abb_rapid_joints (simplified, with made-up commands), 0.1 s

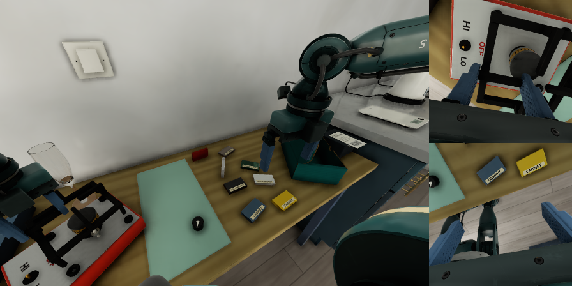R joints -4 129 21 128 -50 77 -138, 311 -277 260, 0 0 -100, 0 -100 0, 110. L joints 113 62 -107 118 -79 89 -86, 395 262 171, 1 0 -100, 64 -77 0, 56. Torso joints 450. Base. Camera 113 -29 492, 78 -27 -57, -33 -94 0
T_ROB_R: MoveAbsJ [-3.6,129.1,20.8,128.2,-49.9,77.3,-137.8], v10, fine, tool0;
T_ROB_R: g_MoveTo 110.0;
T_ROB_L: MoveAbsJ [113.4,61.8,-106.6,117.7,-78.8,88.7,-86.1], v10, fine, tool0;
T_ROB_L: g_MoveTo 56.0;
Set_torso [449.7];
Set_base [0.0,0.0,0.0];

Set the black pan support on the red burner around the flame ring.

T_ROB_L: MoveAbsJ [111.4,62.2,-107.3,118.4,-80.9,86.5,-85.7], v80, fine, tool0;
T_ROB_L: g_MoveTo 46.0;
Set_base [-0.1,0.1,0.0];
